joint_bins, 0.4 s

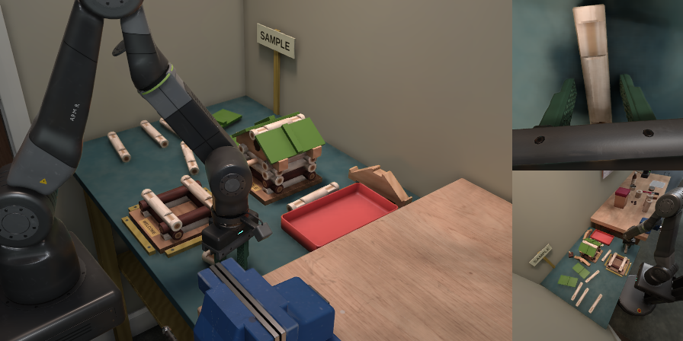R joints 26 36 111 0 33 54, 363 -217 15, 0 0 -100, -98 -18 0, 47. Torso joints 447. Base. Camera -93 -884 743, 52 67 -52, 79 -62 -1

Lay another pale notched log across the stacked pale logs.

128 128 128 128 128 128 25 128 128 128 128
